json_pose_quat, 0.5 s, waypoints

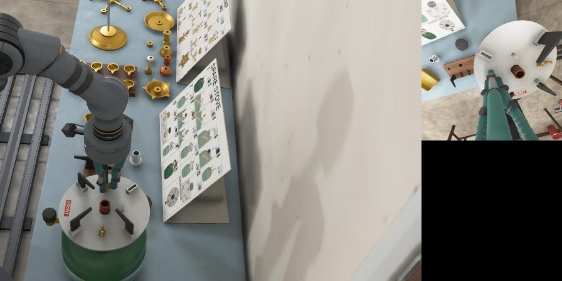R 505 5 278, 0 1 -100, 44 -90 -1, 16. Camera 568 -783 1391, 13 64 -76, 99 -3 15
{"arm": {"position": [0.505, 0.005, 0.278], "rotation": [0.003, -0.974, -0.227, 0.000], "gripper": 0.016}}

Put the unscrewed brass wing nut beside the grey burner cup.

{"arm": {"position": [0.507, 0.006, 0.279], "rotation": [-0.002, -0.721, -0.692, -0.003], "gripper": 0.009}}
